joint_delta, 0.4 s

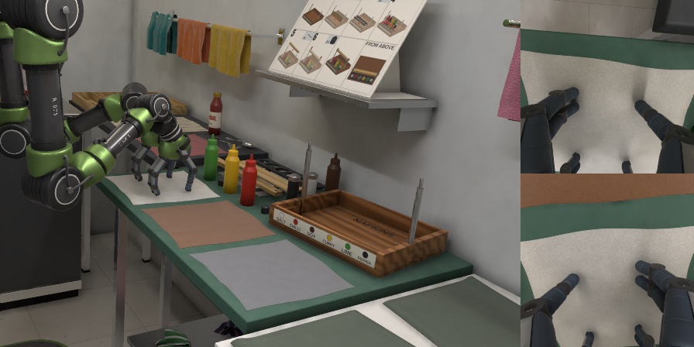R joints -26 -2 122 -17 -84 -156, 453 -71 19, -1 0 -100, -100 2 1, 79, tips 0 -49 145, 12 47 147, -12 47 147. L joints -27 -1 121 -17 -84 -157, 454 62 17, -2 0 -100, 100 -1 -2, 79, tips 0 48 146, 12 -47 147, -12 -47 147. Torso joints 558. Base. Camera -183 -1454 532, 53 80 -28, 84 -53 10

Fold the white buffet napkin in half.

R501498497501505500500t500500500i500500500m500500500 L500497495500507502501t500500500i500499500m500499500 B500500500
